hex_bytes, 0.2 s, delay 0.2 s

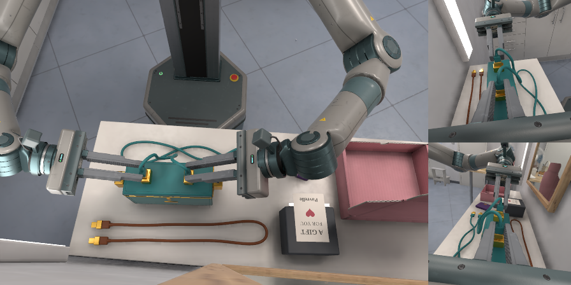R -171 616 185, 95 30 -5, -5 0 -100, 19. L -51 615 182, -87 49 2, 3 0 100, 19. Camera 1594, 0 93 38, 100 1 0

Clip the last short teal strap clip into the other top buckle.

7FB800803800800800FF17F68018057FA7F17F9FFF
